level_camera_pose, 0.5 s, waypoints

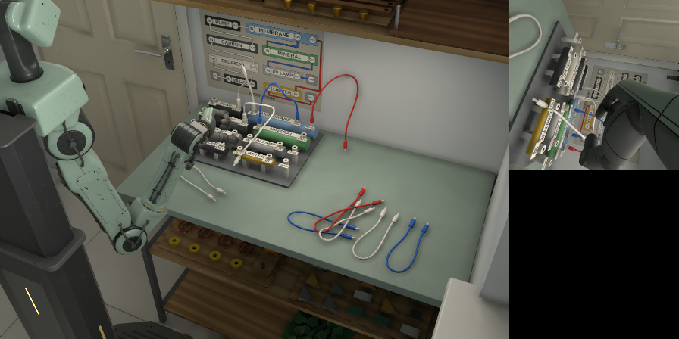R -112 1049 1416, 77 51 38, -43 -3 90, 20, tips 22 29 129, 23 84 130, 8 53 90, -14 48 80. Base. Camera 1249, -3 65 76, 100 4 0
R472762604577551538457497590020t500500500i500500500m500500500r500500500 B500500500

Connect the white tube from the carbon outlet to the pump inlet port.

R477770595572550548445500583019i500501500r500500499
